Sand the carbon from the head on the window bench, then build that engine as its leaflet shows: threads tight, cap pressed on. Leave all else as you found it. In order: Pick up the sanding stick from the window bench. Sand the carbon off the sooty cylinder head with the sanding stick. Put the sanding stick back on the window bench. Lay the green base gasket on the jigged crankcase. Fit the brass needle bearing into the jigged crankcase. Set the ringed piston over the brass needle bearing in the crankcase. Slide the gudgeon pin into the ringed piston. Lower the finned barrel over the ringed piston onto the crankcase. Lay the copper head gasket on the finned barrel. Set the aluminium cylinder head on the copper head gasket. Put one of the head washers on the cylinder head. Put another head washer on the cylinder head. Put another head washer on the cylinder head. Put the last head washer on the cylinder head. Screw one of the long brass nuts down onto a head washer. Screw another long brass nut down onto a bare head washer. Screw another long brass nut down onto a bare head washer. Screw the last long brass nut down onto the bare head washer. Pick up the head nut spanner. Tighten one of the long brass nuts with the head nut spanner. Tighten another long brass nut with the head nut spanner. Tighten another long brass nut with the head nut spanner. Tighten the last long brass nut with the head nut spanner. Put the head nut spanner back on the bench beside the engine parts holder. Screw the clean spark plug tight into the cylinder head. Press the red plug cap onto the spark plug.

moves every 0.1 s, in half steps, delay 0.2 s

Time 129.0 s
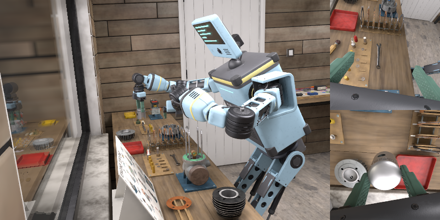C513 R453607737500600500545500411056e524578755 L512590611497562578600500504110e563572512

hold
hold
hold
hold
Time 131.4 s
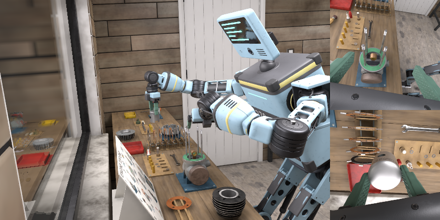C513 R479601686500600500545500411056e548574707 L538591563497562578600500504110e588573465

B496511500
B498506500
hold
hold
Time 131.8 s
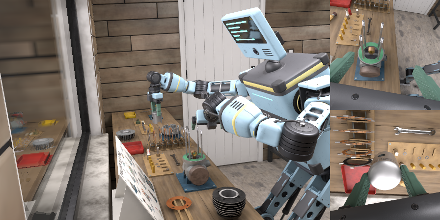C513 R482601680500600500545500411056e552574700 L541591557497562578600500504110e592573459

hold
hold
hold
R502470496500498500500e498478501
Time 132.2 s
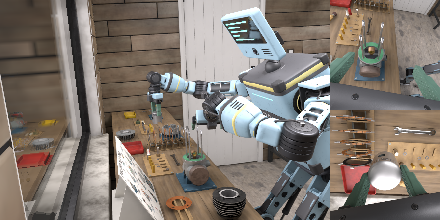C513 R482602680500600500545500411056e552574700 L541591558497562578600500504110e592573458

R505446486500494500500e497456502
R520450454500482500500e502458506
R536468422500470500500e506468508
R546474405498462501500e506464508
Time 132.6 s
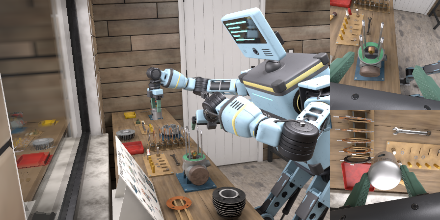C513 R483594678500600500548500412056e551569700 L541591557497562578600500504110e592573458

R550476397497458500500e500456500
R552476393499458498500e490458487
R552474390499458498500e486462478
R552474390497456500500e484462472
